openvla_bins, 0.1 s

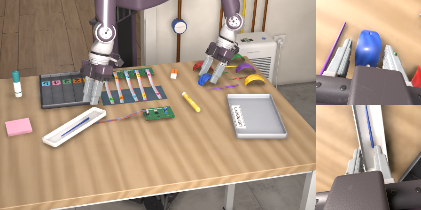R -218 -18 1615, -22 96 19, -81 -29 51, 22. L 190 -108 1880, -42 88 20, -55 -42 72, 56. Camera 879, 1 -86 -50

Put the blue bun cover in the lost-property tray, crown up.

142 122 135 130 132 126 65 128 124 125 128 128 128 153
